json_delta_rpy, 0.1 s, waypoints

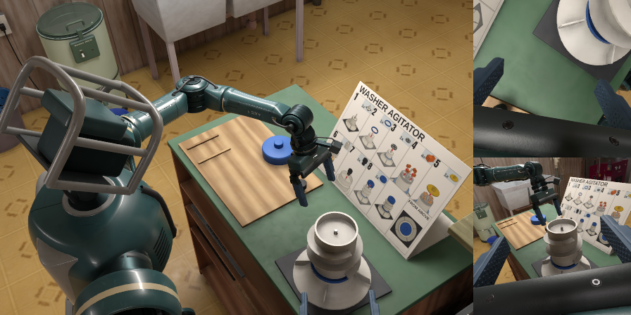R 415 -276 337, 36 93 -6, 93 -36 11, 110. L 550 120 163, 14 -33 -93, -86 -50 5, 110. Base. Camera 164 -701 1202, 15 69 -71, 95 -29 -8

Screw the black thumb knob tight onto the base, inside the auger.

{"right": {"position": {"x": -0.3, "y": 0.7, "z": -0.5}}, "left": {"position": {"x": 1.2, "y": 31.7, "z": -17.3}, "rotation": {"roll": 4.1, "pitch": 2.6, "yaw": 12.3}}, "base": {"forward": -0.2, "left": 0.0, "turn_left": 0.0}}
